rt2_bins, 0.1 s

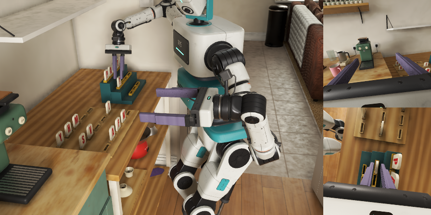R 362 -398 127, 13 27 -95, 90 -44 -1, 24. L 363 452 366, 85 -52 -7, -52 -85 5, 128. Base. Camera 529 1238 760, -21 -87 -45, -97 25 -3

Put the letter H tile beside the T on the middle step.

0 129 130 143 128 128 128 208 128 128 128 128 128 128 0 128 128 128
